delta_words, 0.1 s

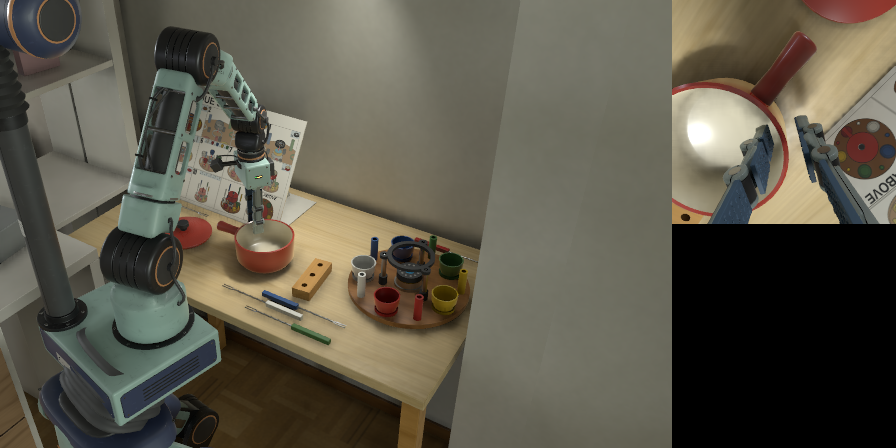R -189 926 1390, 0 100 0, -42 0 91, 28. Base. Camera 997, 1 56 83, 100 -1 0

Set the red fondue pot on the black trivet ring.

R down 7 tipaway 0 B500500500
